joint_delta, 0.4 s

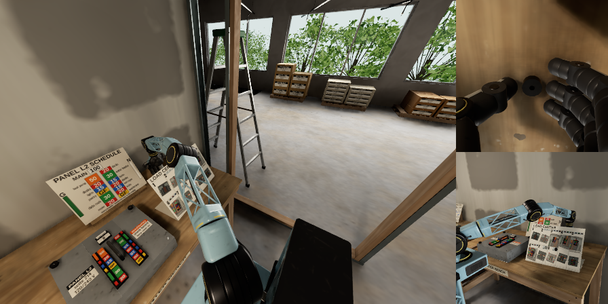R joints 33 73 35 42 -35 72 -9, 920 -342 23, 0 0 -100, 100 0 0, 36, tips 0 -31 175, 30 28 178, 0 28 177, -30 28 178. Torso joints 526. Base. Camera -13 129 836, 44 -70 -56, -84 -53 0

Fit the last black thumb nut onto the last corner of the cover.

R503496500509500495502488t500508500i500493500m500493500r500492500 B500500500
